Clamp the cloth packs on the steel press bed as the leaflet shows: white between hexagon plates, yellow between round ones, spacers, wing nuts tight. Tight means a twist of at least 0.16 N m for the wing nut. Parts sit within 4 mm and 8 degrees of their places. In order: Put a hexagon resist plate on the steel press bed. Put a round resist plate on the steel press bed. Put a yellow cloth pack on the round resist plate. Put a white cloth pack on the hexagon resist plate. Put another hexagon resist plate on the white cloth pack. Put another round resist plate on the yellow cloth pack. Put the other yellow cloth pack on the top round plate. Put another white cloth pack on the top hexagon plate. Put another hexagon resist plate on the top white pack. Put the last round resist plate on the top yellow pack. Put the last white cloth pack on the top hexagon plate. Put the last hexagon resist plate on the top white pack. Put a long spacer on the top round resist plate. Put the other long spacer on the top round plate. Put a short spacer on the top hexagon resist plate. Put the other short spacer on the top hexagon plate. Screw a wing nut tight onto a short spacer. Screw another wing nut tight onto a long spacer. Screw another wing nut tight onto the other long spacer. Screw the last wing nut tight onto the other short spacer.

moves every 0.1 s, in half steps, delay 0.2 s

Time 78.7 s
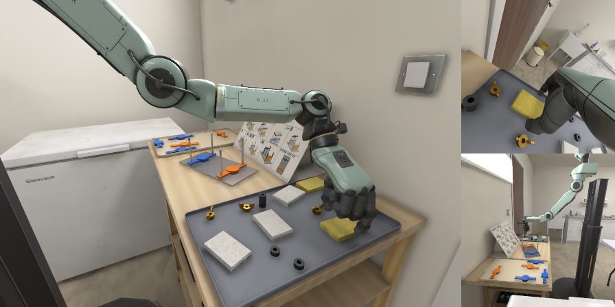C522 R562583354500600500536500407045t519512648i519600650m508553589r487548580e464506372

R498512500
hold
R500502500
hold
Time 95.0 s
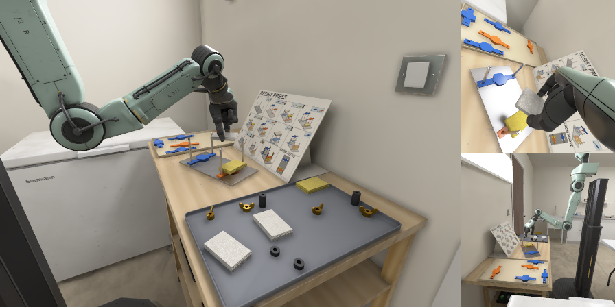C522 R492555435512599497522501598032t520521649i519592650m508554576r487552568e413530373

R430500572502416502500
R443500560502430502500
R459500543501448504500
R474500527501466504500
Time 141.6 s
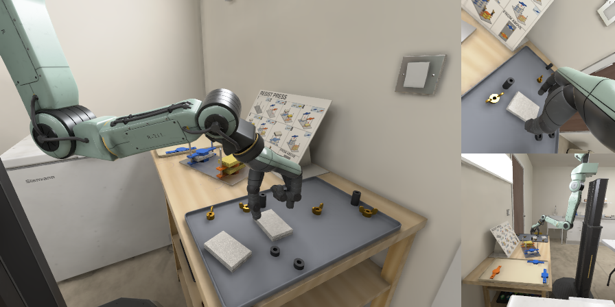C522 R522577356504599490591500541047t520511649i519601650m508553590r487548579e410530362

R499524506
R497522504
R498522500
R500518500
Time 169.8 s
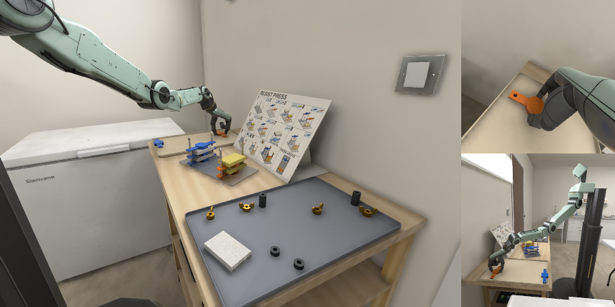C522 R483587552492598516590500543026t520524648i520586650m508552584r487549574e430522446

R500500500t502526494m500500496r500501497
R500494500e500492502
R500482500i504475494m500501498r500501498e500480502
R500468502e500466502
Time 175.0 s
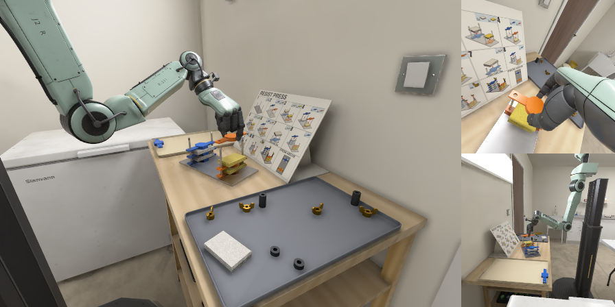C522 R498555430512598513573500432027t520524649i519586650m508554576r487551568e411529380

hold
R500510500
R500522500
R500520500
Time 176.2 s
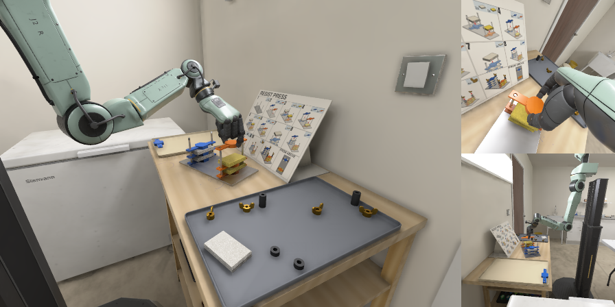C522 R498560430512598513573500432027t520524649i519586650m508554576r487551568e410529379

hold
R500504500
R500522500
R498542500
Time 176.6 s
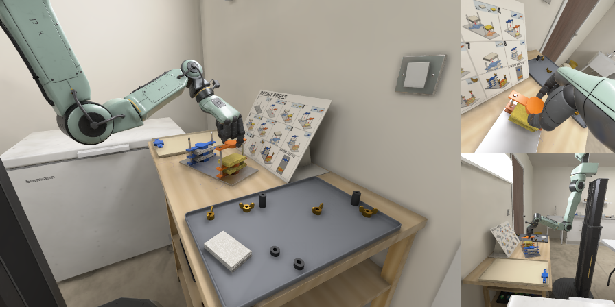C522 R498561430512598513573500432027t519524649i519586650m508554576r487551568e410529379

R500544500
R500536500
R500526500
R500516500
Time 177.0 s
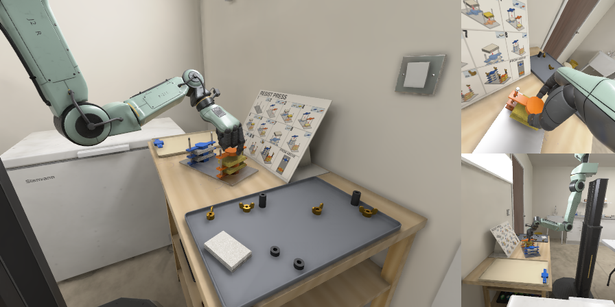C522 R498569430512598512573500432027t519524649i519587650m508554576r487551568e409529378

R498508500
Rt502523495
hold
hold
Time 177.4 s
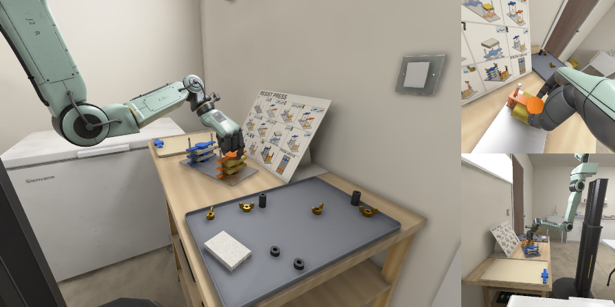C522 R498572430512598513573500432027t519524649i519587650m508554576r487551568e408529377

R500500500t501512498i502489498
R500498500t499500500i500500501
Rt500499500i500501500
hold
Rt500499500i500500499
hold
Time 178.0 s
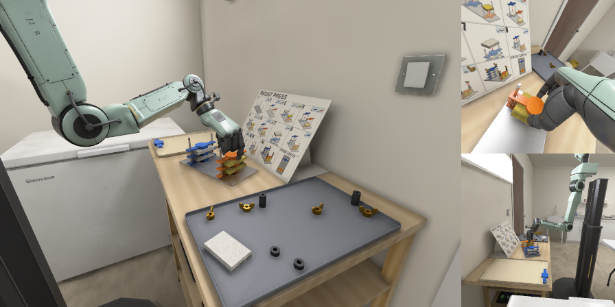C522 R498572430512598513573500432030t519522649i519589650m508554576r487551568e408530377

Rt500495500i500504500m500500501r500500501
Rt500492500i500509500m500499506r500498505
R500496500t500490500i500512500m500498509r500499506
R500472498500498500500m500498509r500499506
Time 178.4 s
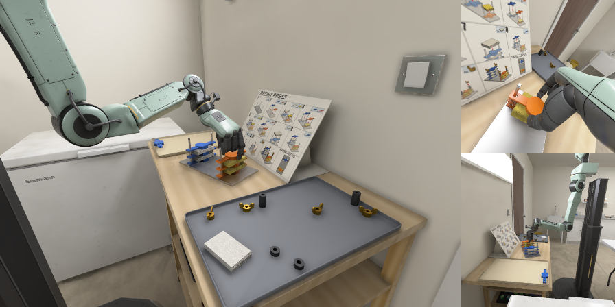C522 R498572430512598513573500432034t519519649i519591650m508554576r487551568e408530377

R502440492500492502500i500504500m500500507r500499506
R501428467497478504500m500501505r500499505
R499432434493464505500r500499504
R497452414493456505500
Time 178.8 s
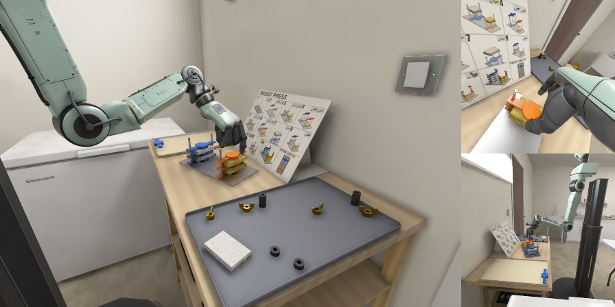C522 R498565429511599513575500434046t519511649i519601650m508552586r487550575e409529377

R499478406493458503500
R499496406493460503500
R498506412494462501500
R496512418492466500500
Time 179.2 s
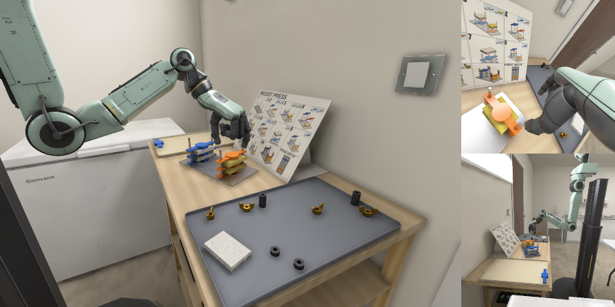C522 R497555409504599510593500463047t519510649i519601650m508553589r487549579e401531368

R496514420492468500500
R498516422494468501500
R497520424494468499500
R497520426492468498500
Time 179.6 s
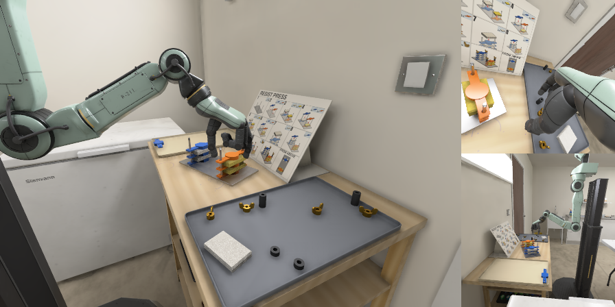C522 R497557393500600506599500486047t519510649i519601650m508553589r487549579e390531363

R497520424492468498500
R498520422492468498500
R498520422492466498500
R498520422492466498500
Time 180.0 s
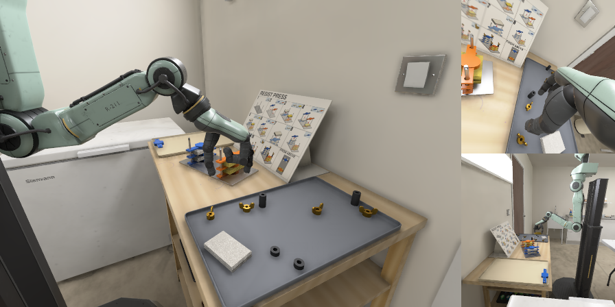C522 R496561376500600502599500512047t519510649i519601650m508553589r487549579e385530365

R496522420492466498500
R495522415492464498500
R495524413492462498500
R496530409492460498500
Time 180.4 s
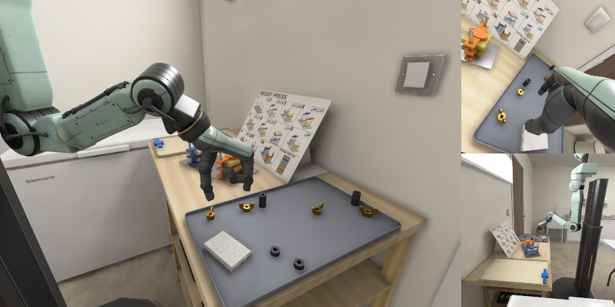C522 R496566358502600498593499537047t519510649i519601650m508553589r487549579e389530368

R496534418493462496500
R498536451495472497500
R500532480494482499500
R499520496
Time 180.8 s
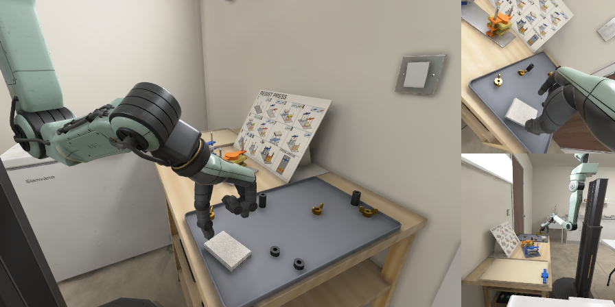C522 R495573338507600494576499565047t519510649i519601650m508553589r487549579e400531364

hold
hold
R500500500
hold
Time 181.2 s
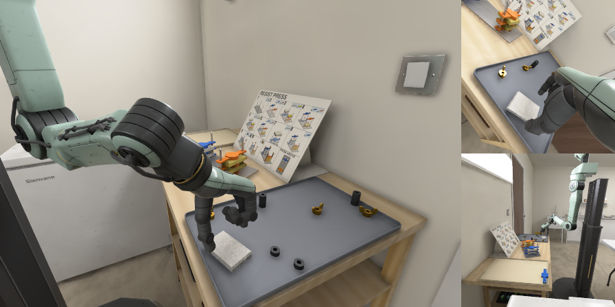C522 R495577336507599493572500569047t519510649i519601650m508553589r487549579e401531363

hold
hold
R499516504
R497530505
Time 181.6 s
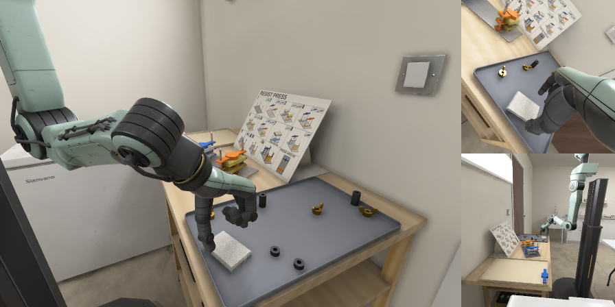C522 R495577336507599492573500569047t519510649i519601650m508553589r487549579e401531363

R497530505500498500500
R497524505
R499522504
R500522502
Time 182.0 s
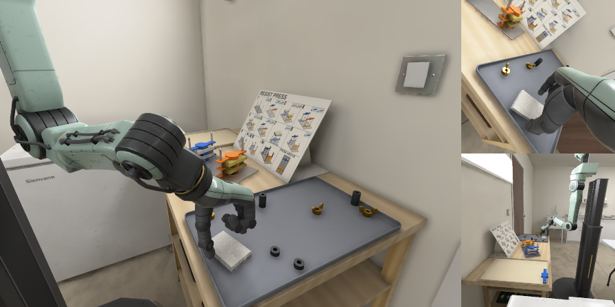C522 R495582337507599493572500569047t519510649i519601650m508553589r487549579e400531363

R500518500
R500514500
Rt501500500
hold
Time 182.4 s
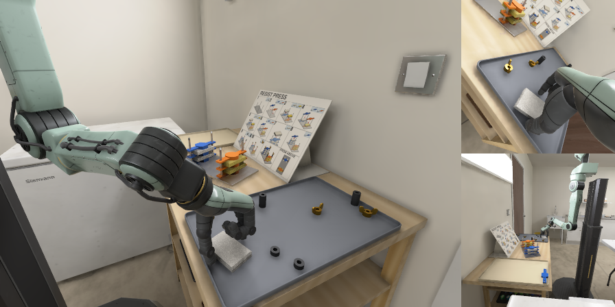C522 R495586338507599493572500569047t519511649i519601650m508553589r487549579e400531363

hold
Rt501503500i500496500
Rt500506500i500492500
Rt500510500i500490500
Rt500501500i500499500
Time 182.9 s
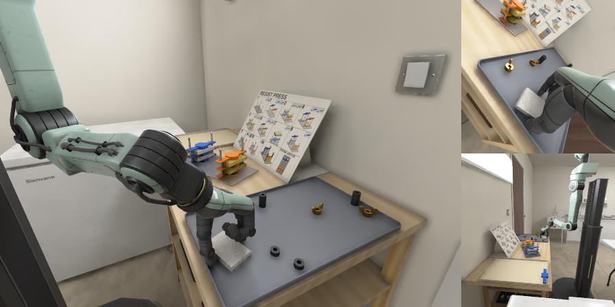C522 R495587338507599493572500569044t519513649i519599650m508553589r487549579e400531364

Rt501510499i501490499m500500498r500500499
Rt502520497i503480497m500499496r500500496
Rt502527495i503473495
Ri503475495m500500496r500500496
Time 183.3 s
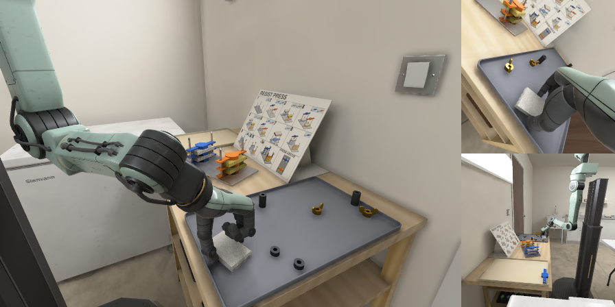C522 R495587338507599492572500569035t519518649i519593650m508553589r487549579e400531364

Rt502528494i503473494m500500496r500500497
Rm500500496r500500497
Rt502527495i504474495m500500496r500501497
Rt502526495i504475495m500500496r500501497
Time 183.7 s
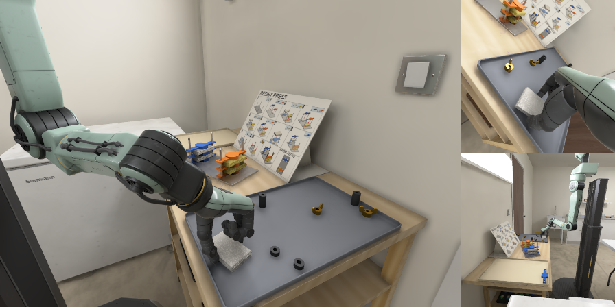C522 R495587338507599492572500569032t519520649i519591650m508552584r487549574e400531364

Rt502524495i504476495m500500496r500501497
R500482502t502522496i503478496r500501497
R499452504m500501498
R493430525500488500500t501523496r500501498
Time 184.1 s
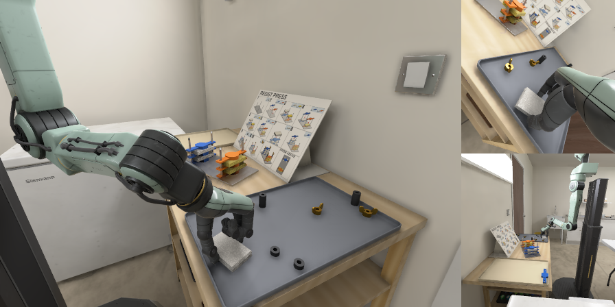C522 R495587338507599493572500569032t519520649i520591650m508552578r487550570e400531364

R486422560500470500500
R480432590502458500500
R476448609502454500500
R474458617502452502500
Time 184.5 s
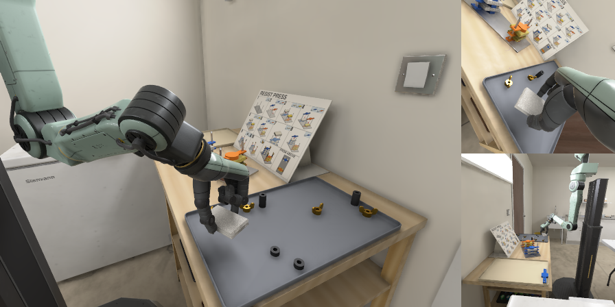C522 R492571347509599493561500579032t519520649i520591650m508553577r487551567e399531364

R474462619502452502500
R474462619502452500500
R473462621504452501500
R473466621504454501500
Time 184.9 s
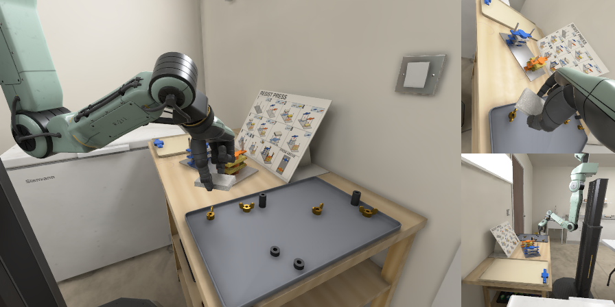C522 R487563369510599495534501594032t519521649i520591650m508553577r487551567e398531365

R473472623504454501500
R473480623504452503500
R473490621504454503500t503523496m500501499r500501500
R475496622504456501500
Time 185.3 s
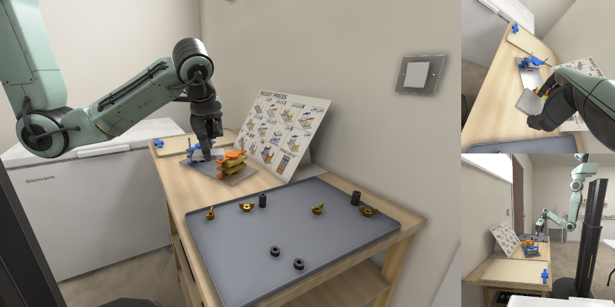C522 R481556396511599499499501600032t519521649i520591650m508553577r487551567e401531365

R475500623504454501500
R473502625504452501500
R472502627504454501500
R475500623504456501500
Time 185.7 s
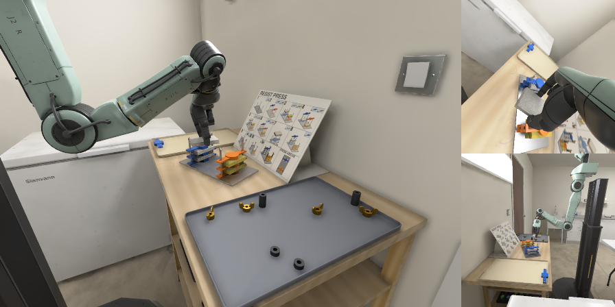C522 R475554422510599502465501594033t520520649i520591650m508554576r487552567e410530369

R477500612504458501500
R479500592504466501500
R484500566502476500500
R492498541502484500500
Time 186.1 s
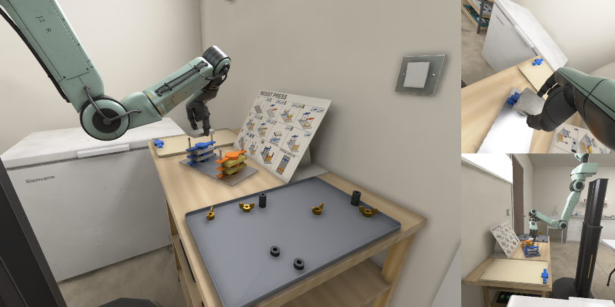C522 R468555451508599506433501574033t520520649i520591650m508554576r487552567e421527381

R496498520
R499500506
R500500502502500500500
R500500500
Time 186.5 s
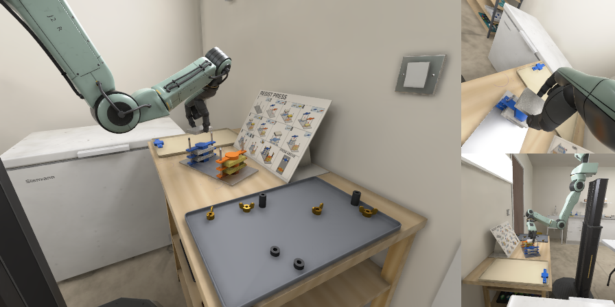C522 R466555459507599507426501568033t520520649i520591650m508554576r487552567e425525387

hold
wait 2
R502510500
R504522501
R502536500
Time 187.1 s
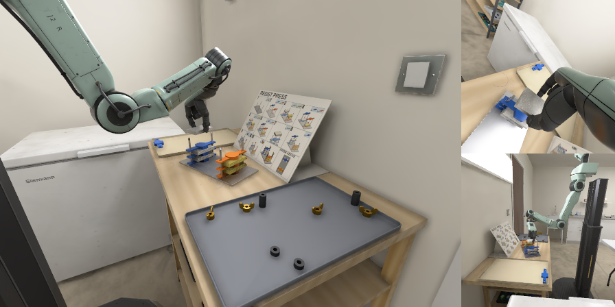C522 R466555459507599508426500568033t520520649i520591650m508554576r487552567e425525387

R500544500
R500544500
R500536500
R500526500
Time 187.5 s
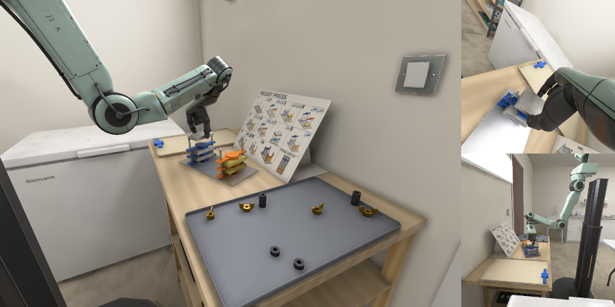C522 R467562459507599508426500568033t520520649i520591650m508554576r487552567e424525386

R500516500
R500506500
hold
hold
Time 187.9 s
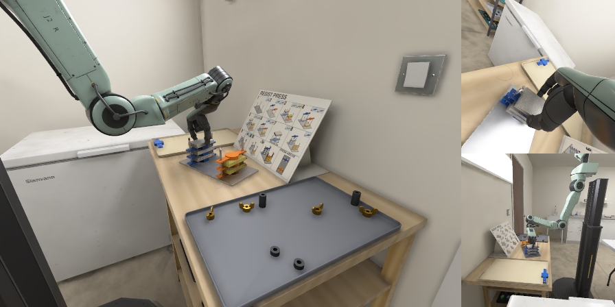C522 R467568459507599508426500568033t520520649i520591650m508554576r487552567e423526385

Rt501512498i501488498
Rt501500500i500499500
R500498500t500499500i500501500
hold
Rt499500500i500501500
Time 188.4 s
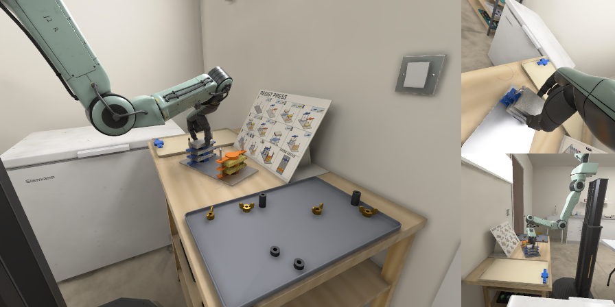C522 R467568459507599508426500568035t520519649i520592650m508554576r487552567e423526385

Rt500499500
Rt500495500i500505500m500500501r500500501
R500496500t500492500i500508500m500499506r500498505
R500480500t500495500i500506500m500499507r500497508
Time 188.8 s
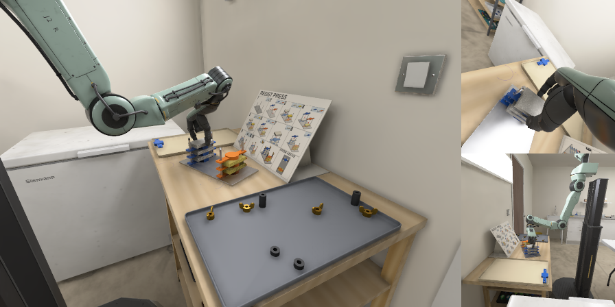C522 R467568459507599508426500568037t520518649i520594650m508554576r487552567e423526385

R500466500i500502500m500500507r500497508
R500474500i500499500m500500507r500499506
Rm500499506r500500504
Rm500499505r500500503
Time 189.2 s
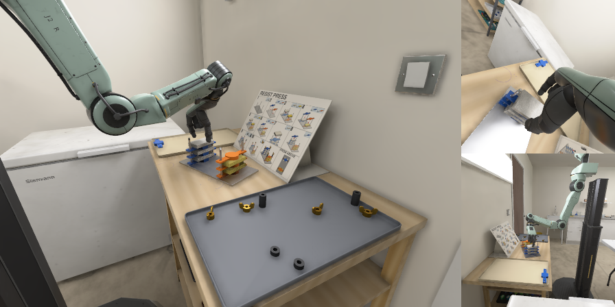C522 R467563459507599508426500568046t520512649i520600650m508553583r487549576e423525386

hold
R500494500500504500500t500502500i500498500
R495468505500520500500t500505500i500495500
R483448515500536500500t500502500i500498500
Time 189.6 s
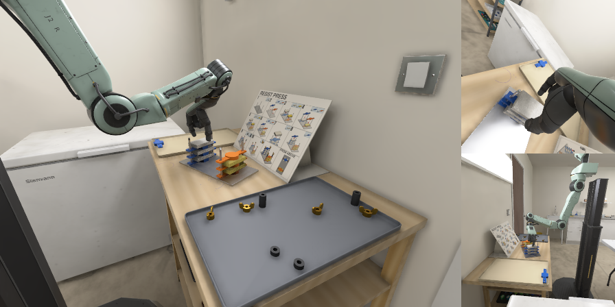C522 R467563459507599508427500568045t520512649i520600650m508552589r487548579e424525386

R456462536500550500500t500511499i501490499m500500498r500500498
R433488558500558500500t500502500i500499500m499500500r500500501
R425504566500558500500t500506500i500493500m500500499r500500499
R428514565502556500500t499497500i499504500m500500501r500500501
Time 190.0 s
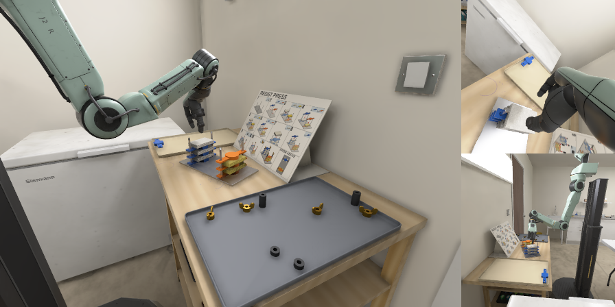C522 R461555465509599505451500587034t520519649i520592650m508552589r487548579e418527384

R433518560502552500500
R435518556502550498500i500504500
R438520555502550498500
R438520553502548498500
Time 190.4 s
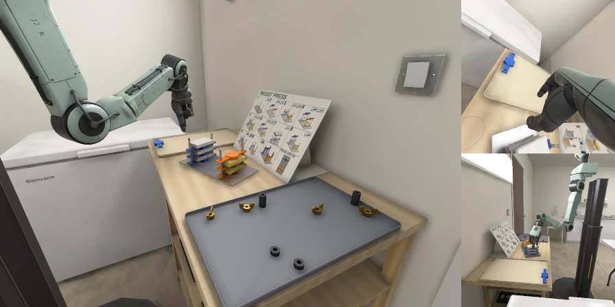C522 R445558478510600500490501600036t519518649i519595650m508552589r487548579e407529380

R438520553502546498500
R440520555502546500500
R440520553502548500500
R440518553502548500500
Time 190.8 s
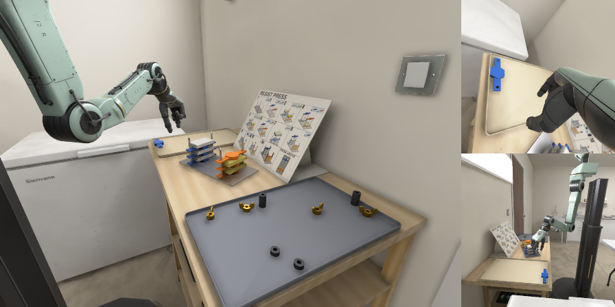C522 R432562490510599496527501596037t519517648i520595650m508552589r487548580e402529381

R438520555500548500500
R437520557500550500500
R440520555500548500500
R445522552500546500500
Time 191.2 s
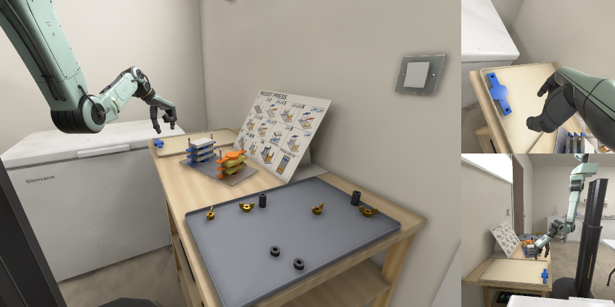C522 R418567502508599493561501579037t519517648i520595650m508552589r487548580e399527393

R448524546502544500500
R458526536502538500500
R478530520500532500500
R493526507500522500500
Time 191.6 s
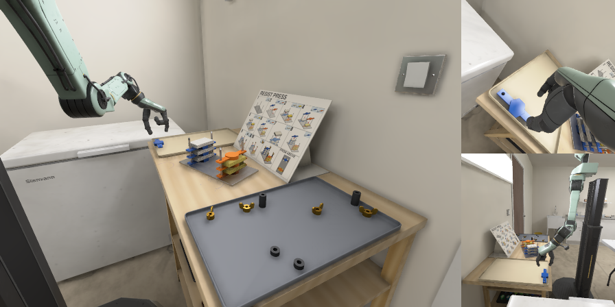C522 R407571511506599491582500557037t519517648i520595650m508552589r487548580e392520410

R498514502
hold
hold
hold
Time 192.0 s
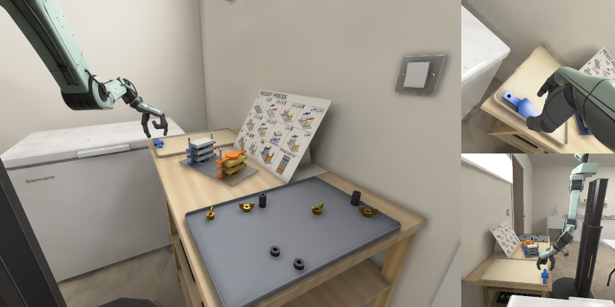C522 R404577514504599490591500542037t519517648i520595650m508552589r487548580e389516418

hold
hold
R500500500
hold
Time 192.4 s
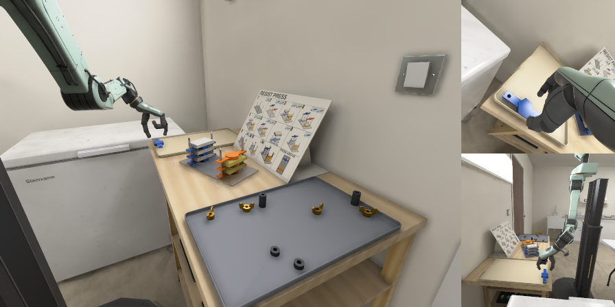C522 R404577514504599490591500542037t519517648i520595650m508552589r487548580e389516418

hold
R509510508507500504500
R516522513513500507500
R518524510513500507500
R515518507509500504500
R507516504506500501500
